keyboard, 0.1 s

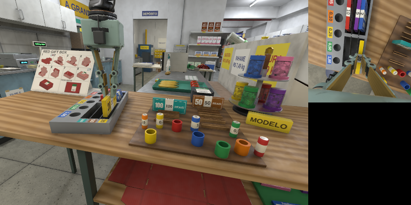R -171 151 523, 0 100 0, 100 0 1, 15. Camera 275, 1 34 94, 100 -4 0

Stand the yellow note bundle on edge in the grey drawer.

> f8 x15
